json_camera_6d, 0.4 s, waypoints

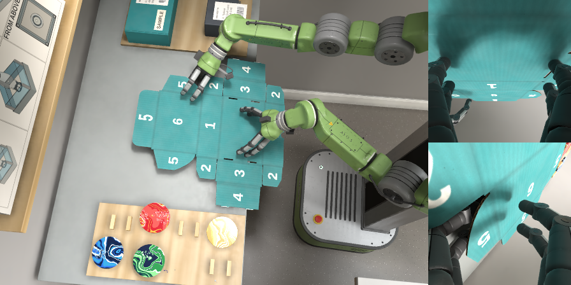R -83 -171 1381, -57 76 31, -2 37 -93, 50, tips 19 -33 147, 18 33 147, -18 33 147, -18 -33 147. L 102 -34 1343, -68 19 71, -9 93 -34, 126, tips 19 72 147, 18 -73 147, -18 -74 147, -18 74 147. Base. Camera 1287, 0 -34 -94
{"right": {"position": [-0.083, -0.171, 1.381], "rotation": [0.820, 0.539, 0.193, -0.023, 0.368, -0.930], "gripper": 0.050, "thumb": [0.019, -0.033, 0.147], "index": [0.018, 0.033, 0.147], "middle": [-0.018, 0.033, 0.147], "ring": [-0.018, -0.033, 0.147]}, "left": {"position": [0.102, -0.034, 1.343], "rotation": [0.729, 0.299, 0.616, -0.094, 0.935, -0.342], "gripper": 0.126, "thumb": [0.019, 0.072, 0.147], "index": [0.018, -0.073, 0.147], "middle": [-0.018, -0.074, 0.147], "ring": [-0.018, 0.074, 0.147]}, "base": [0.000, 0.000, 0.000]}

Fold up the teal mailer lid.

{"right": {"position": [-0.080, -0.172, 1.375], "rotation": [0.814, 0.538, 0.220, 0.003, 0.375, -0.927], "gripper": 0.050, "thumb": [0.019, -0.033, 0.147], "index": [0.018, 0.033, 0.147], "middle": [-0.018, 0.033, 0.147], "ring": [-0.018, -0.033, 0.147]}, "left": {"position": [0.091, -0.027, 1.366], "rotation": [0.721, 0.303, 0.623, -0.096, 0.934, -0.343], "gripper": 0.126, "thumb": [0.019, 0.074, 0.146], "index": [0.018, -0.074, 0.146], "middle": [-0.018, -0.074, 0.147], "ring": [-0.018, 0.074, 0.147]}, "base": [0.000, 0.000, 0.000]}
